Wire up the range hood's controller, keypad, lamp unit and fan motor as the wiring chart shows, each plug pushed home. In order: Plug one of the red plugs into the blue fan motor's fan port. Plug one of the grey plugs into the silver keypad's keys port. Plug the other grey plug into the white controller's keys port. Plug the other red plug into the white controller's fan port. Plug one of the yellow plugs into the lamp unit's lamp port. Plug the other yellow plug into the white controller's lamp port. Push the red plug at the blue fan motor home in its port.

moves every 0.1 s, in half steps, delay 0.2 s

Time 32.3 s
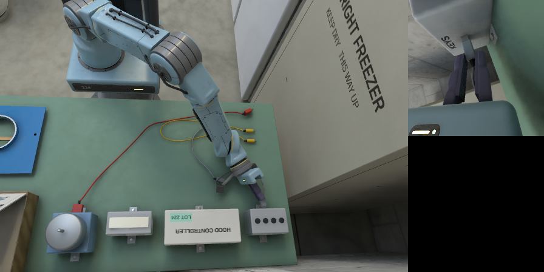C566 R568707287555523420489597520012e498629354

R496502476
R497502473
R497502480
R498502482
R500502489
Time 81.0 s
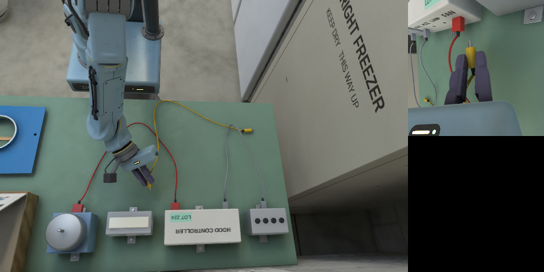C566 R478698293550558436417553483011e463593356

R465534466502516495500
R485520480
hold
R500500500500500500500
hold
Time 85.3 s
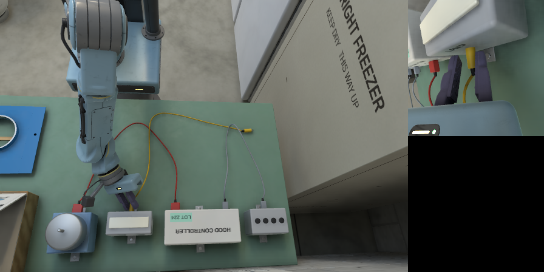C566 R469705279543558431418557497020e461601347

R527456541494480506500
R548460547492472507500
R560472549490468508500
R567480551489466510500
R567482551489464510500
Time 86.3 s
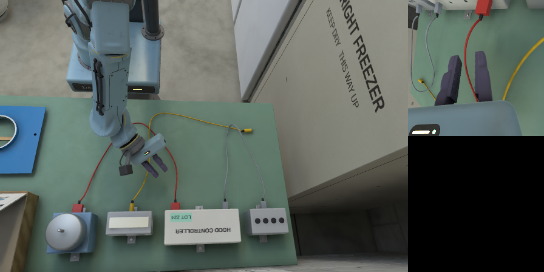C566 R493691304566556449425542449020e467589365

R568494548489464510500
R568498548489464510500
R570498548488464508500
R568500548490466508500
R568500548491466510500
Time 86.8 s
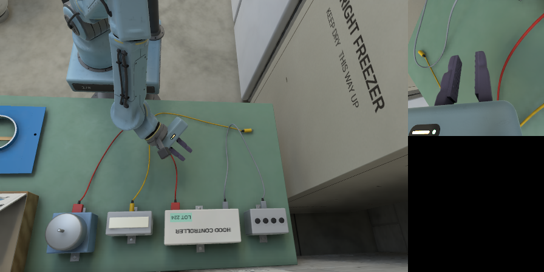C566 R511690317574558466443528423020e473588372

R568500548489466510500
R567502546489466510500
R570504548489464510500e535508526
R569506546489464510500
R570510548488466508500
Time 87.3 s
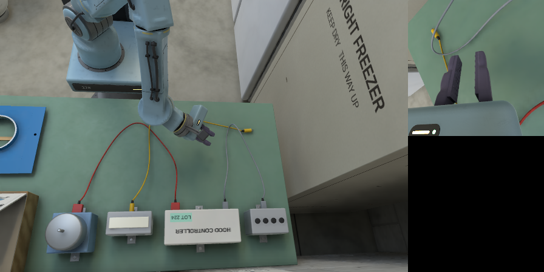C566 R529690329577562485469516406020e480588378

R570512548488466508500
R572514547489466510500
R571518545489466510500
R559526536492472507500
R545528527495482504500
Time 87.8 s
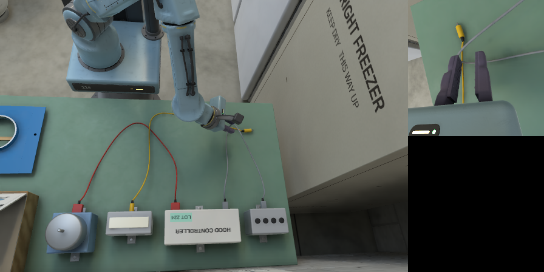C566 R546693341574567501498505400020e488592383

R525518512497492503500
R508506506
hold
hold
R517510500
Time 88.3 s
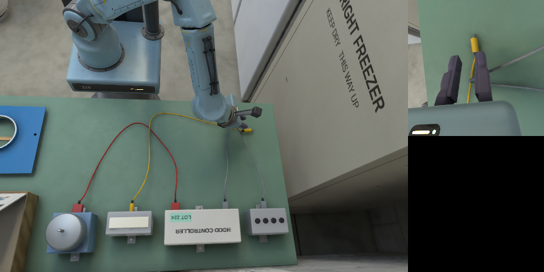C566 R556698347570571509512500401020e494597385

R533524503501498497500
R534536505
R524538502
R513538502
R504534499e521526499
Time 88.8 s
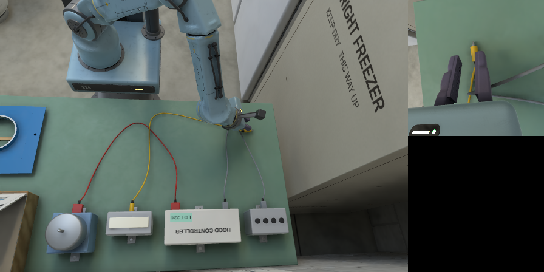C566 R562704347571570510513500401020e499603383

R497528499e515520499
R500522500
R500516500
R500512500
hold
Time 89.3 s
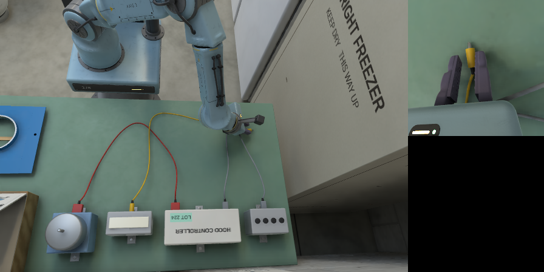C566 R563712347571570510513500401020e503608382

R500502500
hold
hold
R500500500500500500480
hold
R500498500
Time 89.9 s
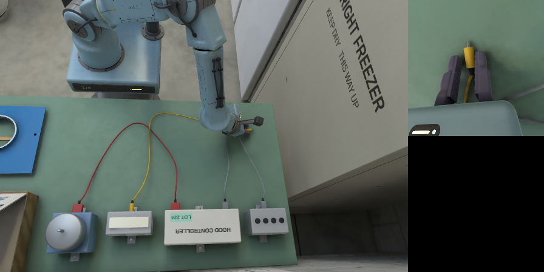C566 R563713347571570510513500401020e503609382

hold
hold
hold
R494480525500502500500
R487456549502506499500
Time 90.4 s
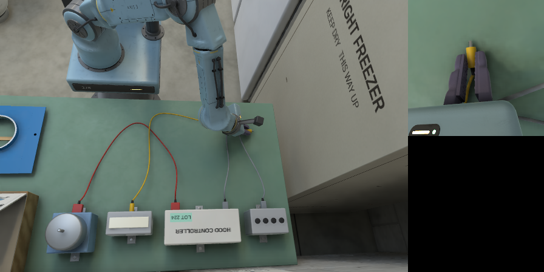C566 R563713347571570510513500401012e503609382

R477440555505516496500
R467442539508526493500
R464452517509532490500
R466466493511534490500
R468480475511534490500
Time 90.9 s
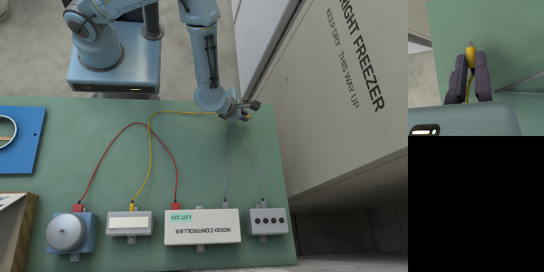C566 R557700358574567502499504400012e495594392

R467484467511534488500
R468490463509534488500
R468492456509534490500
R466496452511534490500
R466498451511534490500
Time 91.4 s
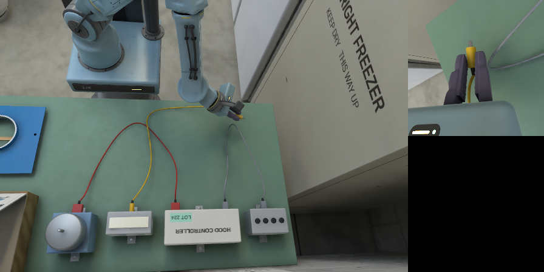C566 R548695350578560483468515406012e490591390

R467500448511534490500
R467500448511534488500
R466502444509534490500
R465504442509534490500
R464504440511534490500
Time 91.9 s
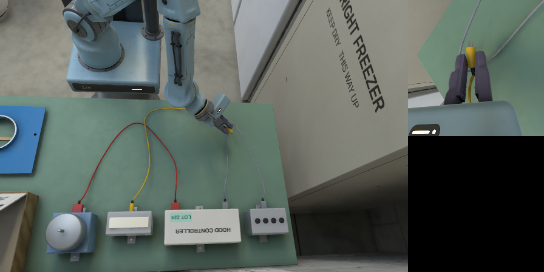C566 R539695336575555464443529423012e489592385

R462506439511534490500
R461506437511534490500
R463506437511534490500
R462508435511534490500
R460510434511534490500
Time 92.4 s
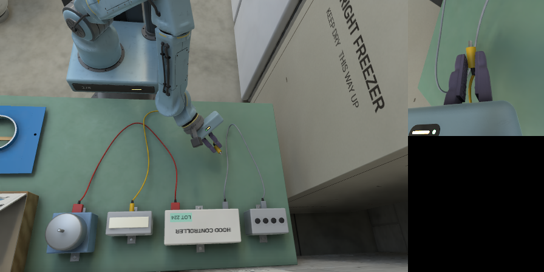C566 R529696319566553447425542449012e487594378

R458512430511534490500
R458512428512534492500
R458516423512532492500
R460522423510530492500
R471526434506524494500
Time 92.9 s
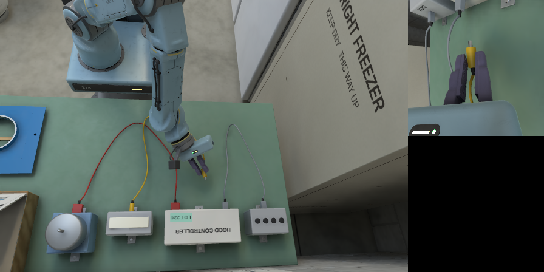C566 R519699301552555434418553479012e486599369

R482526449505516496500
R492516471
hold
hold
hold
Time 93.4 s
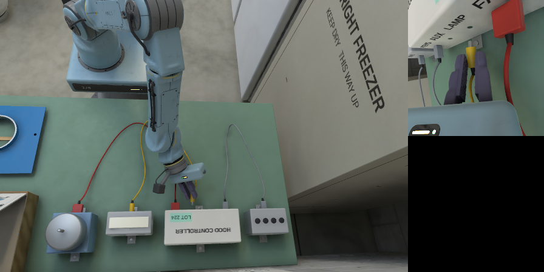C566 R513705287543556430418557495012e486604362

R499502492499500498500
R498504484
R498504484
R500500489
R501500491
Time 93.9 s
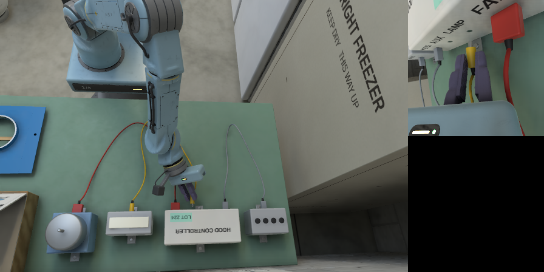C566 R513705285544556429418558495012e485605360

R500500489
R500500487
R498500488
R499500492
hold
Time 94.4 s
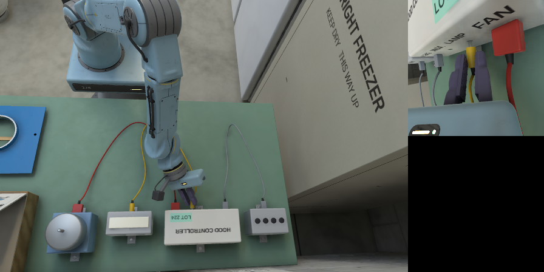C566 R513705282544556430418558495012e485606359

hold
R499500492
R498500488
R499500485
R499500485
R498500484
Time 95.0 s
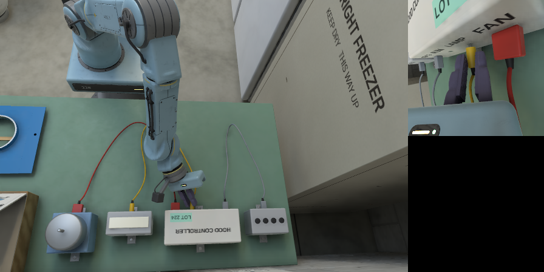C566 R513705282544556430418558495012e484606358

R500500483
R500500483
hold
R500500494
R501500497
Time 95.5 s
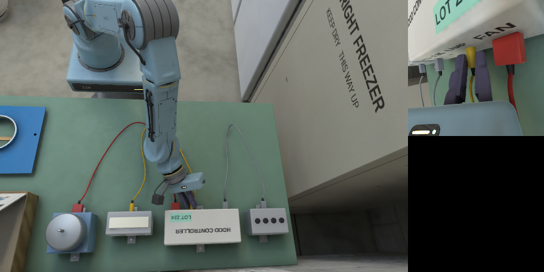C566 R513705280544556430418557495012e484606358

R500500500
hold
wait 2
R501500497500500500510
R501500496500500500509
hold
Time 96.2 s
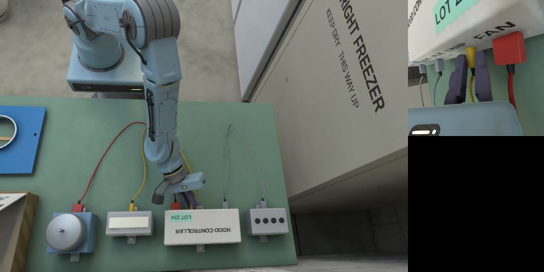C566 R513705280544556430418558495012e484607358

hold
hold
hold
R497498503
R494496508
R487490517
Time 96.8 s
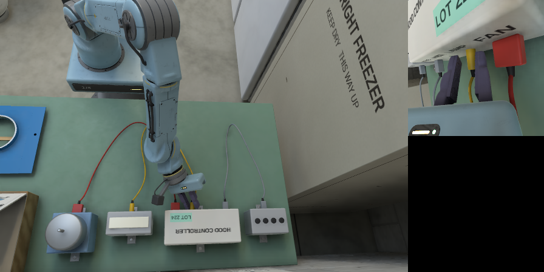C566 R513705280544556430418557495021e484606358

R483478525
R485460529499504496500
R491444529499506492540
R499434539501510485540
R505428549502512480540
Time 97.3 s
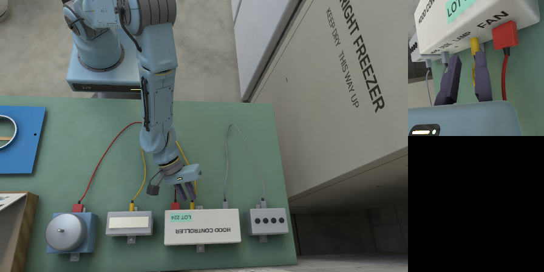C566 R509697286544554428420560496021e481598364

R512432557501504491540
R511444555501494508533
R510454545500490517500
R507464533500490517500
R502480518500494511500
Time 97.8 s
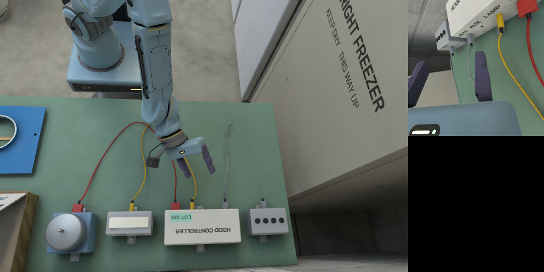C566 R511681299545553428422563498072e476587377

hold
hold
hold
R475488496505504507462
R446478491511508513500
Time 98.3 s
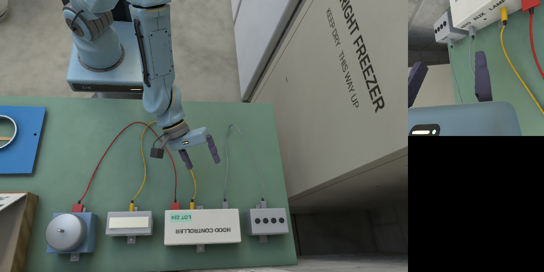C566 R512678303544556429418558495072e474582383

R418482489515510518500
R404500487517510524500
R397510485516508526500
R397514483513506525500
R397518483510504524500
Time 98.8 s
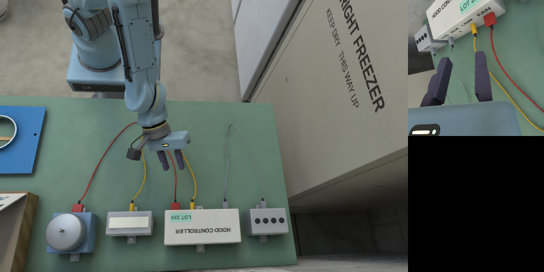C566 R490676300527571434409542508034e463577384

R397520483508502523500
R399522483505500521500
R400524480503498520500
R402526479498494520500
R402528479496492518500e482512462
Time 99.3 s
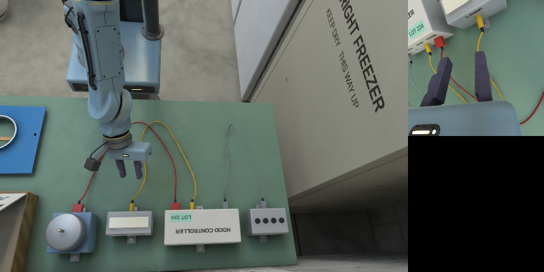C566 R463681295511578439403521511034e454577377

R405530476491492518500e487518456
R406530474489490517500e495526451
R412536473489488517500e502534444
R421538475488490515500e502540440
R441540476489492510500e504542444
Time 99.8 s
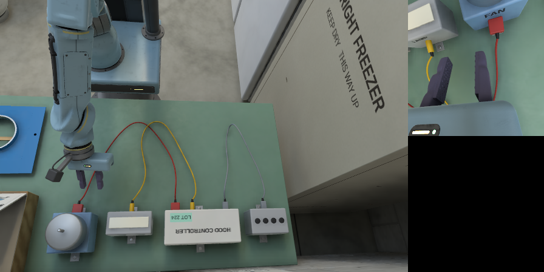C566 R437690288504575434400506500034e452583364

R463536479492496507500e502538453
R485522486495498504500e503524473
hold
hold
hold
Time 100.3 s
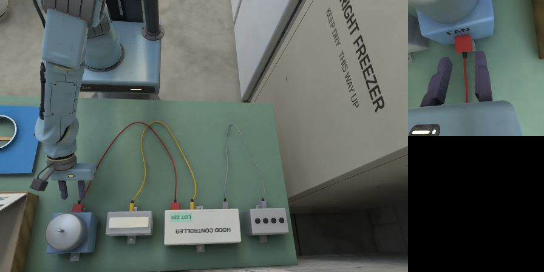C566 R428697284503571429400500496034e452591354

R502502489
R505504479
R508504474
R508506474
R504514482
